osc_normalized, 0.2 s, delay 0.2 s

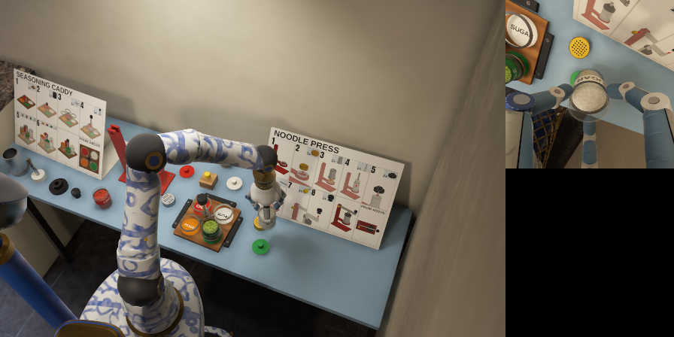R 389 -271 921, 0 0 -100, -35 -94 0, 48, tips 0 -32 146, 28 16 146, -28 16 146. Base. Camera -420 -406 2195, 60 12 -79, 14 -99 -5

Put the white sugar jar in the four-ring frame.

[0.039, 0.088, 0.003, 0.000, 0.000, 0.000, 0.53, 0.000, 0.000, 0.000, 0.000, 0.000, 0.000, 0.000, 0.000, 0.000, 0.000, 0.000, 0.000]
